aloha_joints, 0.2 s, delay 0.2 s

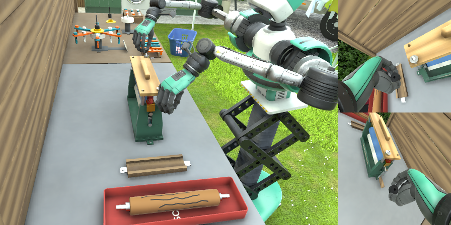R joints 120 70 -104 98 110 -60 -21, 541 -282 201, 1 0 -100, 71 71 1, 23, tips 15 29 124, 21 67 125, 4 68 126, -13 62 121, -28 64 109. L joints 122 62 -105 115 68 -76 69, 537 232 194, 0 -1 -100, -97 -23 0, 23, tips 15 -28 124, 22 -65 126, 4 -67 125, -13 -60 122, -27 -61 109. Torso joints 222. Base. Camera 741 958 664, -23 -80 -55, -97 22 8
[2.130, 1.075, -1.827, 2.004, 1.193, -1.323, 1.209, 0.24, 0.015, -0.028, 0.124, 0.022, -0.065, 0.126, 0.004, -0.067, 0.125, -0.013, -0.060, 0.122, -0.027, -0.061, 0.109, 2.099, 1.229, -1.808, 1.704, 1.923, -1.053, -0.365, 0.24, 0.015, 0.029, 0.124, 0.021, 0.067, 0.125, 0.004, 0.068, 0.126, -0.013, 0.062, 0.121, -0.028, 0.064, 0.109, 0.222, 0.000, 0.000, 0.000]

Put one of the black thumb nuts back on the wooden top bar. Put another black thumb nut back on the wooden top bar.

[2.221, 0.751, -1.805, 1.749, 1.322, -1.802, 1.793, 0.08, 0.016, -0.041, 0.120, 0.020, -0.058, 0.124, 0.005, -0.062, 0.124, -0.013, -0.060, 0.122, -0.027, -0.061, 0.109, 2.105, 0.963, -1.711, 1.359, 2.260, -1.389, -0.937, 0.09, 0.016, 0.040, 0.121, 0.021, 0.060, 0.123, 0.004, 0.062, 0.123, -0.013, 0.062, 0.121, -0.028, 0.064, 0.109, 0.222, 0.000, 0.000, 0.000]
